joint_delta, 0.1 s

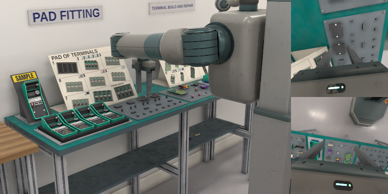R joints -21 120 18 126 -70 70 -137, 437 -414 214, 0 0 -100, 0 100 0, 128. L joints 84 -3 -93 60 -94 85 -28, 678 -101 42, 0 0 -100, -100 3 0, 61. Torso joints 621. Base. Camera -617 1140 572, 69 -66 -30, -70 -72 -1

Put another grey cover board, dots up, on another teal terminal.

L498500499499498497499500 B500500500
